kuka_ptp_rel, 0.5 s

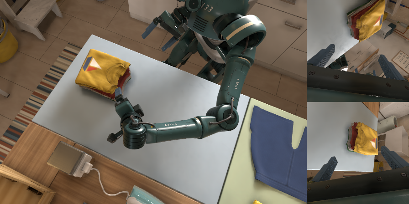R joints 125 0 -93 130 -105 94 55, 323 43 238, 75 5 -66, 64 -26 72, 110. L joints 84 49 -67 64 -52 97 -148, 530 249 233, -12 -75 -65, 21 -66 72, 110. Torso joints 398. Base. Camera 576 548 978, -17 -33 -93, -91 41 2

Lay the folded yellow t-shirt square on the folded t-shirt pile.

R: PTP_REL {A1 0.15, A2 1.10, A3 1.23, A4 0.17, A5 0.67, A6 -0.71, A7 -1.69}
L: PTP_REL {A1 2.03, A2 -0.59, A3 -2.03, A4 -1.72, A5 0.97, A6 1.81, A7 -1.21}
L: GRIP(110.0)
SET_torso({t1 -2.2})
